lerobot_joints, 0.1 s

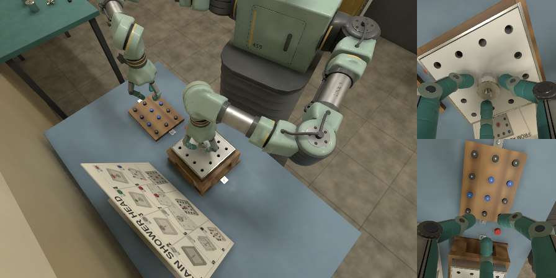R joints 104 63 -99 122 -118 109 58, 402 -308 171, 0 0 -100, -82 57 0, 35, tips 0 -26 147, 22 13 147, -22 12 147. L joints 85 6 -83 94 -135 119 126, 455 -50 130, 0 0 -100, 19 98 0, 40, tips 0 28 147, 24 -14 147, -25 -14 147. Torso joints 363. Base. Camera 744 160 818, -40 -26 -88, -52 85 -1
{"right_j1.pos": 103.5, "right_j2.pos": 63.0, "right_j3.pos": -98.7, "right_j4.pos": 122.5, "right_j5.pos": -118.2, "right_j6.pos": 108.9, "right_j7.pos": 58.5, "right_grip.pos": 24, "right_thumb_x.pos": 0.0, "right_thumb_y.pos": -25.6, "right_thumb_z.pos": 146.9, "right_index_x.pos": 22.0, "right_index_y.pos": 12.9, "right_index_z.pos": 146.7, "right_middle_x.pos": -21.7, "right_middle_y.pos": 12.4, "right_middle_z.pos": 146.8, "left_j1.pos": 84.8, "left_j2.pos": 6.3, "left_j3.pos": -82.9, "left_j4.pos": 93.8, "left_j5.pos": -135.4, "left_j6.pos": 119.1, "left_j7.pos": 125.8, "left_grip.pos": 28, "left_thumb_x.pos": 0.0, "left_thumb_y.pos": 27.8, "left_thumb_z.pos": 146.6, "left_index_x.pos": 23.8, "left_index_y.pos": -14.2, "left_index_z.pos": 146.5, "left_middle_x.pos": -24.7, "left_middle_y.pos": -14.3, "left_middle_z.pos": 146.7, "t1.pos": 363.2, "forward.pos": 0.0, "left.pos": 0.0, "turn_left.pos": 0.0}

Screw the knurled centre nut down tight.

{"right_j1.pos": 103.7, "right_j2.pos": 63.0, "right_j3.pos": -98.6, "right_j4.pos": 122.4, "right_j5.pos": -118.1, "right_j6.pos": 109.1, "right_j7.pos": 58.4, "right_grip.pos": 25, "right_thumb_x.pos": 0.0, "right_thumb_y.pos": -25.5, "right_thumb_z.pos": 147.0, "right_index_x.pos": 22.4, "right_index_y.pos": 13.5, "right_index_z.pos": 146.5, "right_middle_x.pos": -21.6, "right_middle_y.pos": 12.3, "right_middle_z.pos": 146.8, "left_j1.pos": 82.6, "left_j2.pos": 5.8, "left_j3.pos": -79.7, "left_j4.pos": 93.7, "left_j5.pos": -140.4, "left_j6.pos": 124.0, "left_j7.pos": 141.5, "left_grip.pos": 29, "left_thumb_x.pos": 0.0, "left_thumb_y.pos": 27.4, "left_thumb_z.pos": 146.0, "left_index_x.pos": 23.7, "left_index_y.pos": -14.4, "left_index_z.pos": 146.5, "left_middle_x.pos": -24.6, "left_middle_y.pos": -14.9, "left_middle_z.pos": 147.0, "t1.pos": 362.0, "forward.pos": 0.0, "left.pos": -0.1, "turn_left.pos": 0.0}
